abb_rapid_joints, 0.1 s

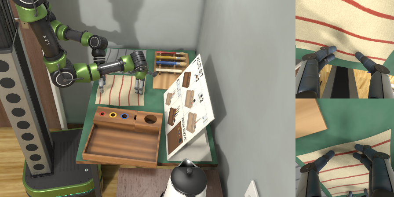R joints -12 3 89 33 -69 121, 499 -75 18, 0 -1 -100, -41 -91 1, 47, tips 0 -34 145, 12 32 147, -12 28 147. L joints -38 -15 107 34 -70 118, 297 -23 17, 0 0 -100, -7 -100 0, 48, tips 0 35 145, 12 -28 147, -12 -32 146. Torso joints 719. Base. Camera 270 -1229 1017, 17 72 -67, 98 -20 3
T_ROB_R: MoveAbsJ [-12.0,2.8,89.1,33.3,-69.3,120.6], vmax, fine, tool0;
T_ROB_R: g_MoveTo 47.5;
T_ROB_R: Set_thumb [0.0,-34.4,145.4];
T_ROB_R: Set_index [11.5,32.4,146.7];
T_ROB_R: Set_middle [-11.5,27.8,147.0];
T_ROB_L: MoveAbsJ [-38.3,-15.1,106.7,34.1,-70.3,118.3], vmax, fine, tool0;
T_ROB_L: g_MoveTo 48.1;
T_ROB_L: Set_thumb [0.0,34.8,145.4];
T_ROB_L: Set_index [11.5,-28.4,146.7];
T_ROB_L: Set_middle [-11.5,-32.3,146.4];
Set_torso [718.5];
Set_base [0.0,0.0,0.0];

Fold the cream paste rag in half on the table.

T_ROB_R: MoveAbsJ [-12.1,2.9,88.5,33.2,-69.1,120.5], vmax, fine, tool0;
T_ROB_R: g_MoveTo 45.5;
T_ROB_R: Set_thumb [0.0,-34.1,145.9];
T_ROB_R: Set_index [11.5,32.7,146.8];
T_ROB_R: Set_middle [-11.5,24.1,147.0];
T_ROB_L: MoveAbsJ [-38.4,-15.0,106.2,33.9,-70.2,118.4], vmax, fine, tool0;
T_ROB_L: g_MoveTo 45.9;
T_ROB_L: Set_thumb [0.0,34.5,144.6];
T_ROB_L: Set_index [11.5,-23.9,146.6];
T_ROB_L: Set_middle [-11.5,-32.9,146.5];
